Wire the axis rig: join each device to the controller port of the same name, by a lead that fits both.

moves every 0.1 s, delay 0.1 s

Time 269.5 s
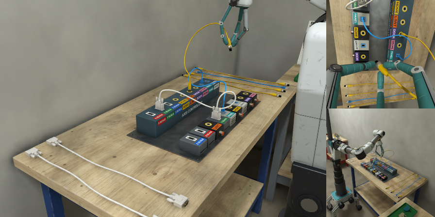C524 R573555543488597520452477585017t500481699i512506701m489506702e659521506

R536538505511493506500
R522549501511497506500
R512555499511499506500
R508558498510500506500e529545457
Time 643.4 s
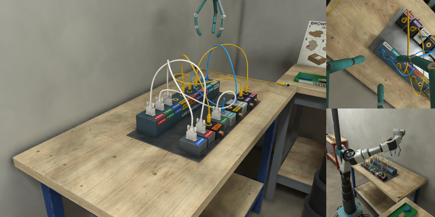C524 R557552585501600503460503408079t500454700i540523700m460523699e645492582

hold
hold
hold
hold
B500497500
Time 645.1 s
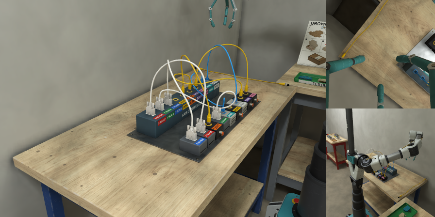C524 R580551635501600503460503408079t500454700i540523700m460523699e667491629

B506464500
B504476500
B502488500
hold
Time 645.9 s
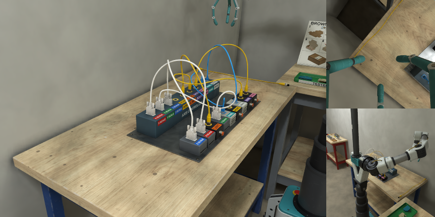C524 R585550645501600504461504408079t500454700i540523700m460523699e672490643

hold
hold
hold
hold
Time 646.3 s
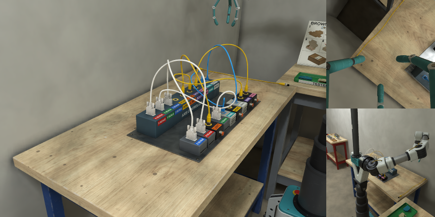C524 R586551647501600503461503408079t500454700i540523700m460523699e674491644

hold
R503500497501496500500t500504500i497498500m503498500
R505503497502491499500t500510500i492495500m508495500
R510507495504482499500t500512500i490494500m510494500
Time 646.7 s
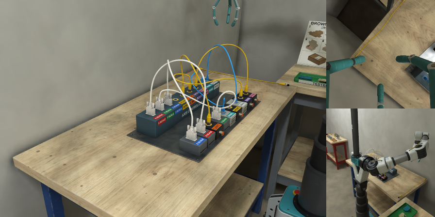C524 R586551647501600503462504408075t500456700i538522700m462522699e674491644

R514511494505475499500t500512500i489494500m510494500
R518513492506469499500t500512500i489493500m510494500
R520514491507466499500t500512500i489493499m510494500
R521515491508464500500t500505500i495497499m510494500
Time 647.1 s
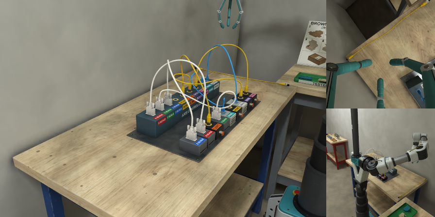C524 R590555646501600509487509401042t500473700i524514700m475514699e678492646

R521516491508463500500t500505500i495497500m504498500
R523516491508463501500t500501500i499500500
R523516491507463502500t500509497i490494497m509495497
R523516491507463502500t500502500i498499500m502499500e540511510
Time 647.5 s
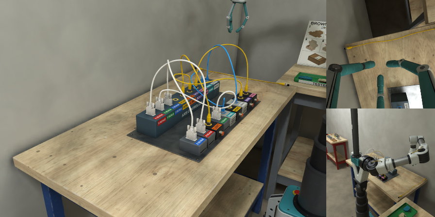C524 R596559645496599516522517404030t500479700i518511700m481511699e686494649

R523516491506463503500t500506499i493496498m507496498
R524516491506464504500t500497502i503502502m497502502
R524516491506464505500
R525516492505464505500
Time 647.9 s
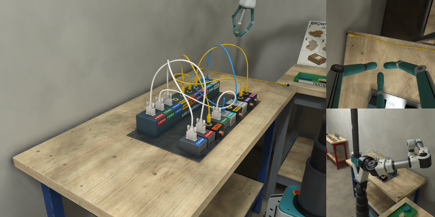C524 R603565642484597520560525424020t500483699i514508699m486508699e698497652

R524516493505463505500t500499500m499501500
R524516493504463506500
R524517493504463507500
R525516494503463507500
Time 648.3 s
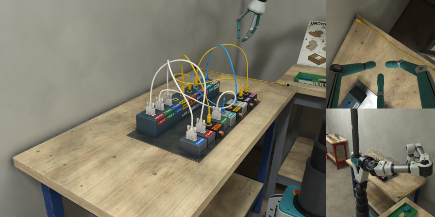C524 R610571640471594515583533455025t500481700i516509700m484509700e714505654

R525516494503464507500
R525517494502464507500
R524517495501463508500
R524517495500463508500
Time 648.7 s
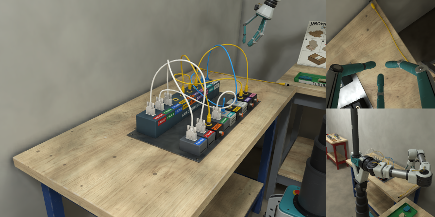C524 R616575638461592506591540486025t500481700i516509700m484510700e730514652

R524516496499463508500
R523516497498463508500
R522516497498463508500
R522517498497463507500
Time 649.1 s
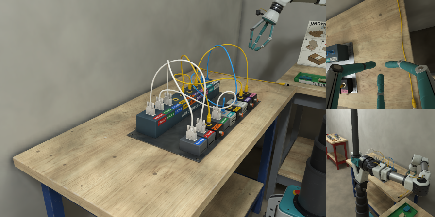C524 R624581636454588486584548525025t500481700i516509700m484510700e744522648

R522517497497463507500
R522517498496463507500
R521517497495463507500
R520517498495463506500
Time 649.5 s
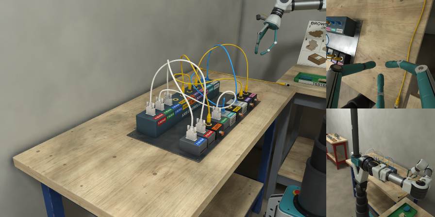C524 R631587634458584465565555553025t500481700i516509700m484510700e749525645

R519517497494463505500e483500509
R519516497494463504500e476498512
R519517497493463504500
R518516497493463503500
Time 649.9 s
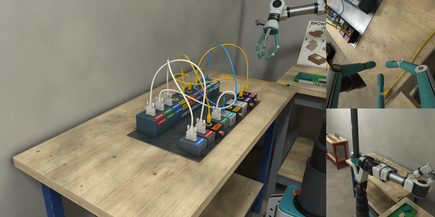C524 R638592632472579445537562569025t500481700i516509700m484510700e745525647

R518517496493463503500
R516517495493463502500
R516518495493463501500
R512519495492463500500
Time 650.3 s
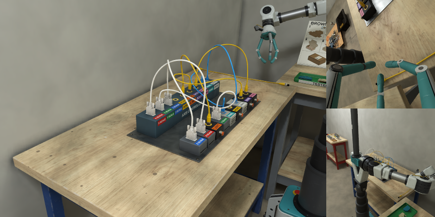C524 R645597631494573432506568573025t500481700i516509700m484510700e734526652

R509521495493463499500e443505511
R505524494493463498500
R502526494493463497500
R500527493493463497500
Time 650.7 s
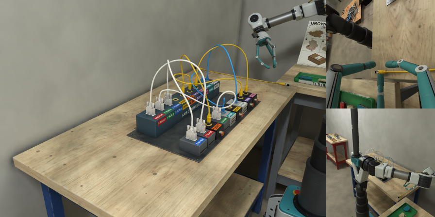C524 R649604630522567430479574564025t500481700i516509700m484510700e718527655

R500527492494463496500
R500527492495464496500
R500526492495465495500
R500521493496471496500e451512492
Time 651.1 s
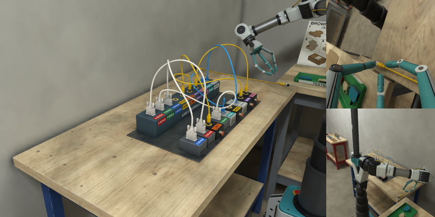C524 R651613628551561440460579547025t500481700i516509700m484510700e697532655

R500515494497478497500e463507493
R500508496
hold
hold
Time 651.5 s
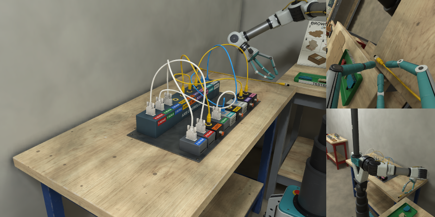C524 R652617628566557451454582534025t500481700i516509700m484510700e684535653

R501500499501499500500
hold
hold
R505500495
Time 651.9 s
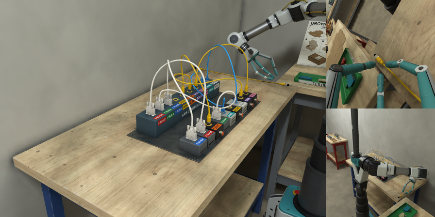C524 R652618628567557452453582533025t500481700i516509700m484510700e683535653

R511501491
R519502485500499500500
R524504482
R525508481
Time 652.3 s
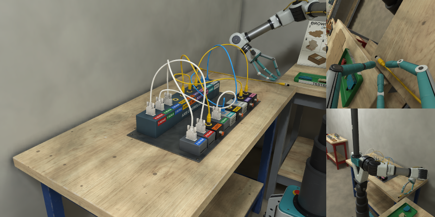C524 R656619626567557453453582533025t500481700i516509700m484510700e686535654

R523511483500499500500
R517513487
R511513491
R506511495
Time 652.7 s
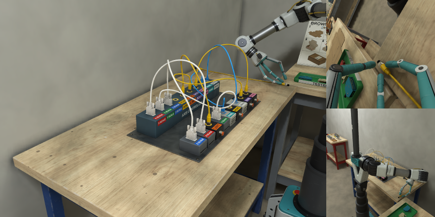C524 R663622621567558454453582533025t500481700i516509700m484510700e691536655

R502508497
R501504498
hold
hold
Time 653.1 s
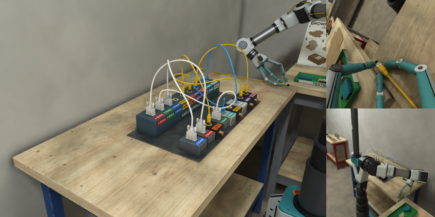C524 R663625620567558454453582533023t500481700i516507699m483507699e692537654

Rm500503501
Ri501504501
Rm500504501
Ri486494498m511496500
Ri484494499m516495499
Ri489496499m512496499
Ri490499498m511502498
Ri489499497m510503498
